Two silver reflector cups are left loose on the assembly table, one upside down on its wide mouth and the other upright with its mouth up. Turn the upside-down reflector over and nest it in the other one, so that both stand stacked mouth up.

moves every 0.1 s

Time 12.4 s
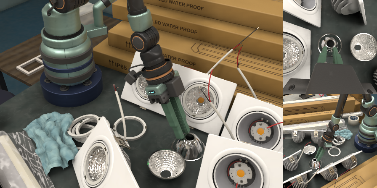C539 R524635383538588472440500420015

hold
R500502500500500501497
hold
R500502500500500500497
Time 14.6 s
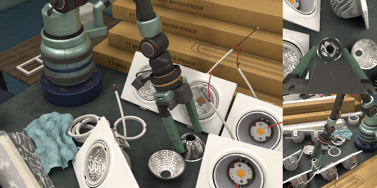C539 R528638379536590474441500420070

R508504495501500501500
R505502497
hold
hold
R500500500500500500497
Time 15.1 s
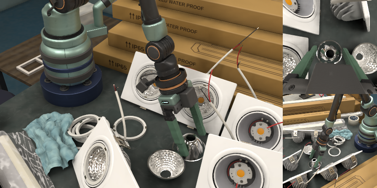C539 R530638378535590474441500420070

R500500500500500500496
hold
hold
R500500500500500500497
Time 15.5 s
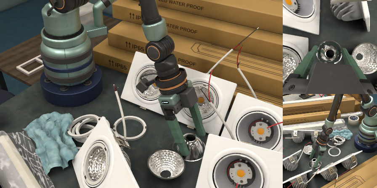C539 R530638378535590474441500420063

hold
R500500500500500500497
hold
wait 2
R496501502502500502500
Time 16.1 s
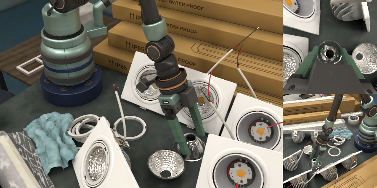C539 R530638378535590474441500420061

R492501505504500505500
R487502508507500509500
R484502510509501512500
R481502511510501514500
